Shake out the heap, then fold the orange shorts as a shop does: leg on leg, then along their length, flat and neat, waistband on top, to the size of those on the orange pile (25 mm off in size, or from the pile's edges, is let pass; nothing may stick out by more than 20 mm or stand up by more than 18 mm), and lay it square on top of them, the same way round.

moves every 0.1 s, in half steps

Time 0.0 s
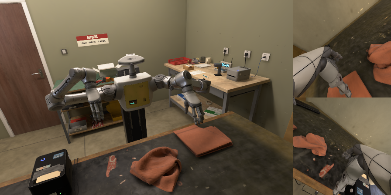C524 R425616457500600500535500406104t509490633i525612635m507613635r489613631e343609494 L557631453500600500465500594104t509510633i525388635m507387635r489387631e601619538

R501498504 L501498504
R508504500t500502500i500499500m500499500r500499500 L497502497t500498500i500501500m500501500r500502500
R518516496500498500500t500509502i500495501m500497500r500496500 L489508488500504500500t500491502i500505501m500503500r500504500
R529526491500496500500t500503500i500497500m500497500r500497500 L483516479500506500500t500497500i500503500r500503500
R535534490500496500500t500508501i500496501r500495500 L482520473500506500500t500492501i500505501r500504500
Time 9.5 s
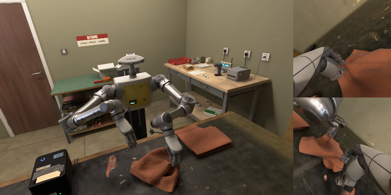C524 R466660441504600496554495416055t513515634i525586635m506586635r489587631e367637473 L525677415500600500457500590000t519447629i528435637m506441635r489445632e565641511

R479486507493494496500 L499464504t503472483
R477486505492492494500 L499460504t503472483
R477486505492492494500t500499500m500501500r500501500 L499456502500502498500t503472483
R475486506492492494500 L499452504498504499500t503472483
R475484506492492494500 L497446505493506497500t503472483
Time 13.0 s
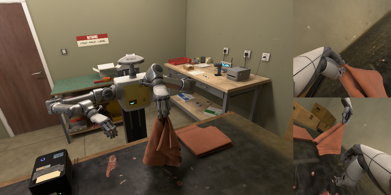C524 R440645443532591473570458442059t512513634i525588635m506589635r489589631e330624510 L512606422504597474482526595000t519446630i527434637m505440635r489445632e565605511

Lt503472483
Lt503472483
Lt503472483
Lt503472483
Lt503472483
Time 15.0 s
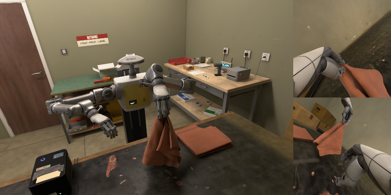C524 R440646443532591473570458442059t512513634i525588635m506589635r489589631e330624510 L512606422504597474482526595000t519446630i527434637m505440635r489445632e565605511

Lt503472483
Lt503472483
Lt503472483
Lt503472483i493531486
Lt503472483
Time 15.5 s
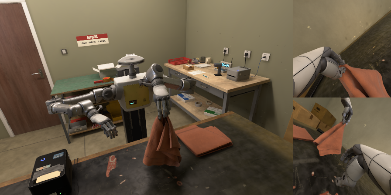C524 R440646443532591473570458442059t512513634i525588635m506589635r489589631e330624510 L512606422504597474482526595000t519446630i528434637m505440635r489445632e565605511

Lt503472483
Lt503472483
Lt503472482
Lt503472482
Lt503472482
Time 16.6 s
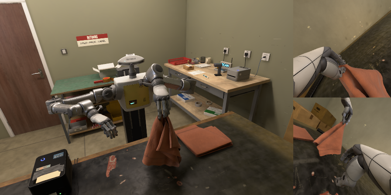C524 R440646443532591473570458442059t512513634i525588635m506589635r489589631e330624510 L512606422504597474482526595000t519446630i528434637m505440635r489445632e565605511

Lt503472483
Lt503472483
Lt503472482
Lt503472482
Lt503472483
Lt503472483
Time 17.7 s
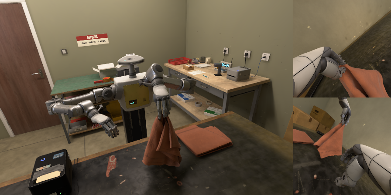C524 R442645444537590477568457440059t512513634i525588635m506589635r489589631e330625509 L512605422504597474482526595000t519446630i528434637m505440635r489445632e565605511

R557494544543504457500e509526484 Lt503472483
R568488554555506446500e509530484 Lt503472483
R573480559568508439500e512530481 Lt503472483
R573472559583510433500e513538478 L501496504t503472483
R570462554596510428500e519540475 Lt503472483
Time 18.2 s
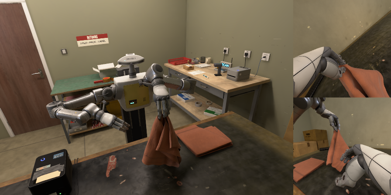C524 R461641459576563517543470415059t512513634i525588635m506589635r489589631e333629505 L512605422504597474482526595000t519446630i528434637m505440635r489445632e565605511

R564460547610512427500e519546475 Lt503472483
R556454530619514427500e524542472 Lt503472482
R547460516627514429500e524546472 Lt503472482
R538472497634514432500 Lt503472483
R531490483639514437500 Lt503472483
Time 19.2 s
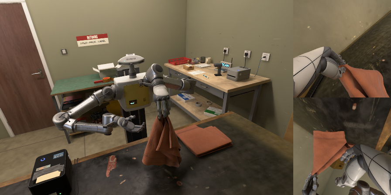C524 R479637454569444454562579496059t512513634i525588635m506589635r489589631e346647492 L512605422504597474482526595000t519446630i528434637m505440635r489445632e565605511

R510592491607522473500e528514477 Lt503472483
R508590500594522478500e526508478 Lt503472483
R506582509580520483500e522506480 Lt503472483
R503570514565518489500e519506485 Lt503472482
R501554514550514493500e514502489 Lt503472482
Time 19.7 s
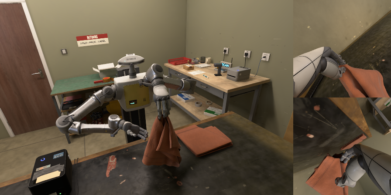C524 R480660451550483415577553535059t512513634i525588635m506589635r489589631e352650487 L512606422504597474482526595000t519446630i528434637m505440635r489445632e565605511

R503538512534510496500e512504491 Lt503472483
R502520508518506498500e506498492 Lt503472483
Re503496495 Lt503472483
Lt503472482
Lt503472482
Lt503472483
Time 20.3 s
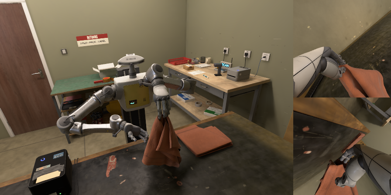C524 R480668453544500410581542540059t512513634i525588635m506589635r489589631e353650486 L512606422504597474482526595000t519446630i528434637m505440635r489445632e565605511

R502500501 Lt503472483
R505504497497500505500 Lt503472483
R511508493496500511500 Lt503472482
R514510489493500514500 Lt503472482
R515510486491502516500 Lt503472483
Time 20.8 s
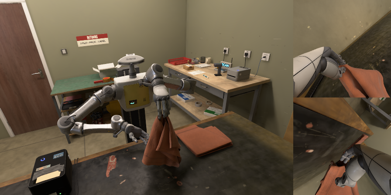C524 R482670450544500410578550538059t512513634i525588635m506589635r489589631e356649484 L512606422504597474482526595000t519446630i528434637m505440635r489445632e565605511

R517512484491502516500 Lt503472483
R518508481492502518500 Lt503472483
R519506477493502516500 Lt503472482
R519502475495502514500m500499500 Lt503472482
R519500475t500501500i500499500 Lt503472483
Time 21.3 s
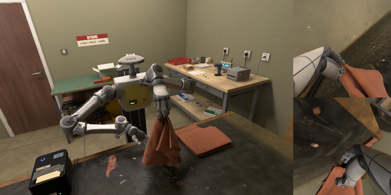C524 R486672444542500409571562533059t512513634i525588635m506588635r489589631e363645477 L512606422504597474482526595000t519446630i528434637m505440635r489445632e565605511

R518496473499500502500t500502500m500498500r500499500 Lt503472483
R516496474t500505500i500497500m500499500 Lt503472483
R516496474t500501500i500499500 Lt503472482
R515496476r500499500 Lt503472482
R513496478t500499500m500499500 Lt503472483
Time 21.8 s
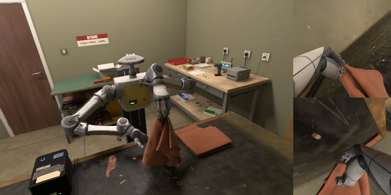C524 R490672437542500409571562533056t513515634i525587635m506587635r489588631e367644474 L512606422504597474482526595000t519446630i528434637m505440635r489445632e565605511

R510496481r500499500 Lt503472483
R507496486 Lt503472483
R505496495i500499500 Lt503472482
Lt503472482
Lt503472482
Lt503472483
Lt503472483
Rr500499500 Lt503472483
Rt500501500r500497500 Lt503472482
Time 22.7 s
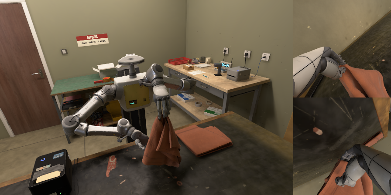C524 R491671434542500409571562533055t513515634i525586635m506586635r489587631e369644473 L512606422504597474482526595000t519446630i528434637m505440635r489445632e565605511

R502498501t501512499i500494500m500497500 Lt503472482
Rt500502500i500498500m500498500 Lt503472482
Rt500507500i500495500m500497500r500497500 Lt503472483
Rt500498500i500499500m500499500r500499500 Lt503472483
Rt500500501i500498500m500497500r500498500 Lt503472483
Rt500503500i500498500m500499500r500495500 Lt503472482r500501499
Rt500499500i501500500r500498500 Lt503472482
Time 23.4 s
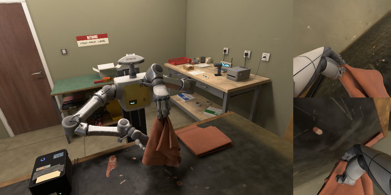C524 R492671434542500409571562533043t514521634i525580635m506582635r489581631e369644473 L512606422504597474482526595000t519446630i528434637m505440635r489446632e565605511

Rt500502500i500498500m500497500r500498500 Lt503472482
Rt500507499i500496500m500498500r500497500 Lt503472482
Rt502523495i499488498m500494499r500496500 Lt503472483
Rt500499500i500499500m500499500r500499500 Lt503472483
Rt499494501i500501500r500499500 Lt503472483
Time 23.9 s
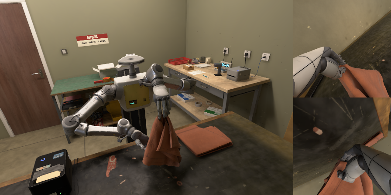C524 R492671434542500409571562533023t516535632i525572634m506578635r489577631e369644473 L512606422504597474482526595000t519446630i528434637m505440635r489446631e565605511

Rt498491502i500503501m500498501 Lt503472482
R502496501t500504500i500497500m500499500r500496500 Lt503472482
Rt500499500i500501500r500499500 Lt503472482
Rt500499500i500501500m500499500 Lt503472483
Rt500498500i500500501m501500500r500499500 Lt503472483
Rt500502500i500497500m500496500 Lt503472482
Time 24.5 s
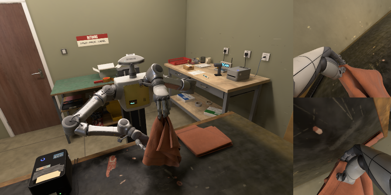C524 R492671434542500409571562533033t515527634i525575635m506577635r489575631e369643473 L512606422504597474482526595000t519446630i528434637m505440635r489446631e565605511

Rt500505499m500498499r500496500 Lt503472482
Rt500499500m499500500r500499500 Lt503472482
R500498502t500500501m500498500 Lt503472483
Rt500508499i499495499r500498500 Lt503472483
Rt502521494i499488497m500494498r500496500 Lt503472482
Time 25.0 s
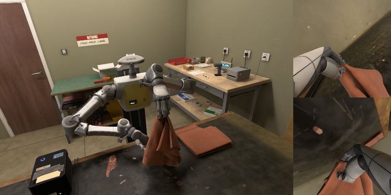C524 R492671433542500409571562533026t515530634i525571635m506573635r489572631e369643473 L512606422504597474482526595000t519446630i528434637m505440635r489446631e565605511

Rt503528490i499484495m500492497r500495500 Lt503472482
Rt501516494i499490497m500494498r500496500 Lt503472482
Rt499509497i499494498m500496499r500496500 Lt503472483
Rt499508497m500497500 Lt503472483
Rt501519491i499486495m500494499r500497500 Lt503472482
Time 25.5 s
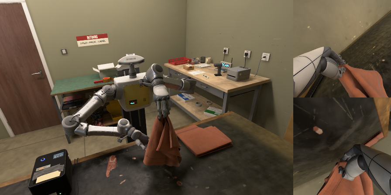C524 R492671433542500409571562533001t518547630i524562633m506565633r489565631e369643473 L512606422504597474482526595000t519446630i528434637m505440635r489446631e565605511

Rt501520491i498485495m500493499 Lt503472482
Rt502526486i498481492m500491497r500497500 Lt503472482
R502498501t503527485i497480492m500491497r500497500 Lt503472483
Rt503529484i496479491m499490496r500497500 Lt503472483
Rt503528484i495479491r499497500 Lt503472482
Rt503529484i498476490m500491497 Lt503472482
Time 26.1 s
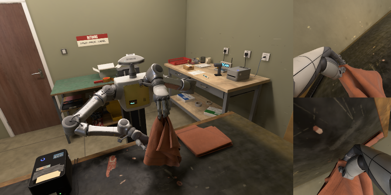C524 R492671433542500409571562533000t519549630i519564634m506560632r489561631e369644473 L512606422504597474482526595000t519446630i528434637m505440635r489446631e565605511

Rt503529484r500498500 Lt503472482
Rt503529484i501474489 Lt503472483
Rt503528483i495475488m499490495r500497500 Lt503472483
Rt503529483i495475488m499489495 Lt503472482
Rt503529483 Lt503472482
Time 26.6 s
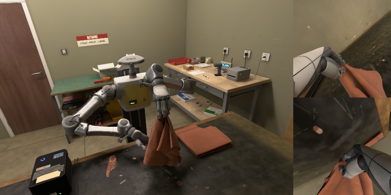C524 R492671433542500409571562533000t519551630i525562635m506560634r488557632e369643473 L512606422504597474482526595000t519446630i528434637m505440635r489446631e565605511

Rt503529483i495474488 Lt503472483
Rt503529483r500499500 Lt503472483
Rt503529483m499489495 Lt503472482
Rt503529483r500499500 Lt503472482
Rt503530482i494473487 Lt503472483
Rt503530482m500489495r500499500 Lt503472483
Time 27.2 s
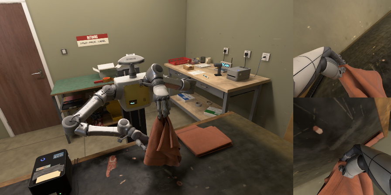C524 R492671433542500409571562533000t519551630i526562636m505559634r488555632e369643473 L512606422504597474482526595000t519446630i528434637m505440635r489446631e565605511

Rt503530482 Lt503472482
Rt503530482 Lt503472482
Rt504530482 Lt503472483
Rt504530482 Lt503472483
R496492501503502497500t504530482 L503498503t503472483
R490486500509504494500t504530482i494472487r500499500 L503500503t503472482
R484482500512506489500t504530482 L503500505t503472482
R480480501513506487500t504531482 L503500505t503472482
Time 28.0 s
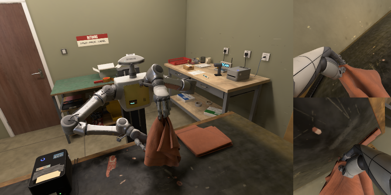C524 R490670433540503409574557535000t519551631i526562636m505558634r488554632e367643474 L512606422504597474482526595000t519446630i528434637m505440635r489446631e565606511

R477476499513508485500t504531481m501489494 L505500505t503472483
R477476499515508484500t504531481 L505502505t503472483
R477474497517508484500t504531481i494471486r500499500 L506502507t503472483
R475472498519510483500t504531481 L506504507t503472482
R473468498520510481500t504531481 L505504505t503472482
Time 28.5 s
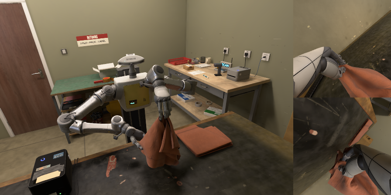C524 R483663432534513407585539536000t519551631i526562636m507559634r488554632e360641478 L513608422504597474482526595000t519446630i528434637m505440635r489446631e567607512

R473466498520510479500t504531481 L505504505t503472482
R472466496520512479500t504531481 L505504505t503472483
R472464496522512479500t504531481 L508504506t503472483
R472462496523512476500t504531481 L508504506t503472483
R475460498523512476500t504531481 L508504506t503472482
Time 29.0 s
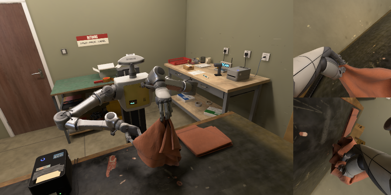C524 R476656430529524407593517533000t519551631i525562636m507559634r488553632e353639483 L514609423504597474482526595000t519446630i528434637m505440635r489446631e568608512

R474460496525512476500t504531481 L505504505t503472482
R476458495525512476500t504531481 L505504505t503472482
R476456495525514474500t504531481 L505504505t503472483
R478454495525514474500t504531481 L508504506t503472483
R480454494525514474500t504531481 L506504507t503472483
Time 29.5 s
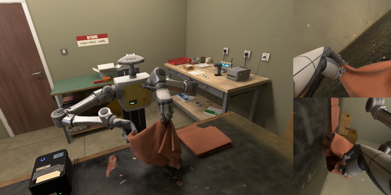C524 R469645428525540412597486521000t519551631i525562636m507559634r488554632e348636487 L516611423504597474482526595000t519446630i528434637m505440635r489446631e570610513

R483452496527514475500t504531481 L505504505t503472482
R483452496527514475500t504531481 L505506505t503472482
R485450495525514474500t504531481 L505506505t503472483
R484450493525514474500t504531481 L505506505t502477487i493527488m500511494r500499500
R485450495525514474500t504531481 L505504505t500492497i495518494m501506497r500496500
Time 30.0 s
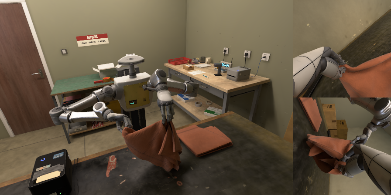C524 R464634427526555420592461503000t519551631i525562636m507559634r488554632e346632489 L517614424504597474482526595000t519446630i528434637m505440635r489445631e571612513

R485450495523512476500t504531481 L505504505t497512504i497505498m501498500r500491500
R486450495523512476500t504531481 L505504505t497513505m501499500r500495500
R486450495523512476500t504531481 L505504505t497519505i497503498m501496500r500494500
R486452495523514476500t504531481e498480500 L505504505i498502499m501499500r500499500
R489452496523514476500t504531481e500480498 L505504505t499506500i500497500m500496500r500496500
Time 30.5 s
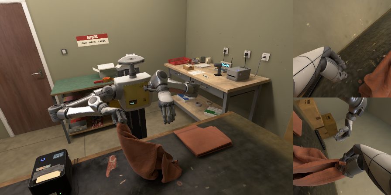C524 R460623425530565431581444483000t519551631i525562636m507559634r488554632e344628491 L518615424504597474482526595011t516465635i524438635m507437636r489437631e572613514

R489450496523512476500t504531481e500484498 L505504505t500498499i501499500m500500499r500499500
R491452496522510479500t504531481e501490496 L503504505t500500499i501496500m500497499r500496500
R491456498520510481500t504531481 L503504505t500499500i500499500m500499500r500499500
R493458497518510481500t504531481 L503504503t499504500i500495500m500496500r500496500
R495458497518510481500t504531481 L505502503t500501500i500498500m500499500r500499500
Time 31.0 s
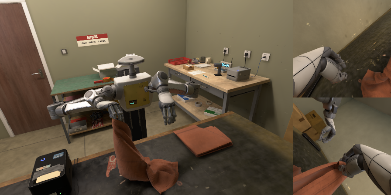C524 R458612424537571441568435465000t519551631i525562636m507558634r488553632e344623491 L518617424504597474482526595016t516466634i525433635m507433635r489433631e573614514

R496460499516510482500t504531481 L503502503t499504500i500496500m500496500r500495500
R496462501517510484500t504531481 L503502505t500501500i500499500m500499500r500499500
R498464500515508484500t504531481 Lt499504500i500496500m500496500r500496500
R500466500513508487500t504531481 L503502503t500501500i500499500m500499500r500499500
R500470500511508487500t504531481 L503502503t499504500i500496500m500496500r500496500
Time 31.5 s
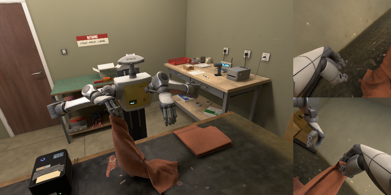C524 R458605423543574448556433452000t519552631i525562636m507558634r488553632e346621489 L519618424504597474482526595023t515469634i525430635m507430635r489429631e573615514

R498472500511506487500t504531481 Lt499506500i500494500m500494500r500494500
R498478500508504492500t504531481 Lt499508500i500492500m500492500r500492500
Rt504531481 L501498504
Rt504531481
Rt504531481
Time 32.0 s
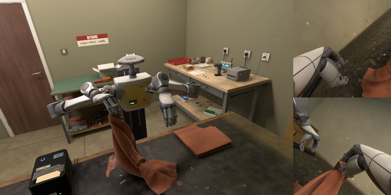C524 R457601423546574451551433446000t519552631i525562636m507558634r488553632e347620488 L519618424504597474482526595039t514477634i525421635m507422635r489421631e574615514

Rt504531481
R503488505501502498500t504531481 L508494508499500502500t500501500i500499500m500499500r500499500
R507476504505502495500t504531481 L521488518496500507500i500500501r500500501
R511464504507504494500t504531481 L531484526493498512500t500502500i500498500m500498500r500498500
R515458505506504492500t504531481 L537482528491498514500t500501500i499500500m500500501r501500500
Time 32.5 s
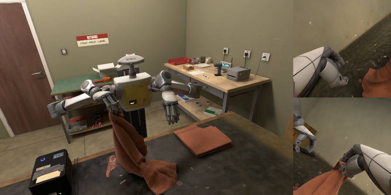C524 R458597423547574453548433443000t519552631i525562636m507558634r488553632e348619486 L522616427500596472481528594041t514478634i525421636m507420635r489420632e578617517

R515454505508506492500t504531481 L540480532491498516500t500503500i500497500m500497501r500497500
R513452503510506489500t504531481 L543480533490498519500t500501500i501500500m499500500r499500500
R513446503510506489500t504531481 L542480538490498521500t499503500i500497500m500497500r500497500e550524538
R515442505510506489500t504531481 L542480540488498521500t500499500i500501500m500500499r500501500e547524542
R517436504511506487500t504531481 L543480543487498524500t500503500i500497500m500497500r500497500
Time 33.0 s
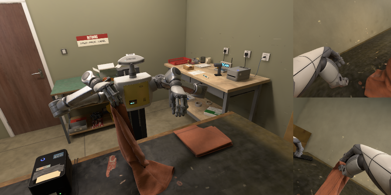C524 R463584423552574458539435434000t519552631i525562636m507558634r488553632e355614481 L533611435483591461473533590046t514480634i525419636m506418635r489418631e590622526

R519436504511506487500t504531481 L541484544487498526500t500499500i500500499m500499500r500500499
R519432504513508487500t504531481 L539486542487498526500t499503500i500496500m500497500r500496500
R519432504513508487500t504531481m499489494 L535490543487498526500t500501500i500499500m500499500r500499500
R519430504513508487500t504531481 L529494545486496526500t499504500i500497500m500497500r500497500
R519430504513508487500t504531481e544464479 L521498544486492526500t499505500i500496500m500496500r500496500
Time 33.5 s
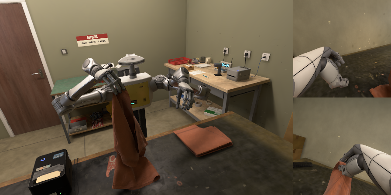C524 R468567423558573463527440424000t519552631i525562636m506558635r488553632e366607475 L540608445465579450463537585052t513483634i525415635m506415635r489414631e600633538

R519430504513508487500t504531481m500489494e545458483 L516500543487488524500m500496500r500496500
R519428504513508485500t504531481 L512502544487486522500
R519428504513508485500t504531481 L510504545488484521500i500499500
R519430502513508487500t504531481 L508504545488484521500
R519432504513508487500t504531481 L505506546488484521500
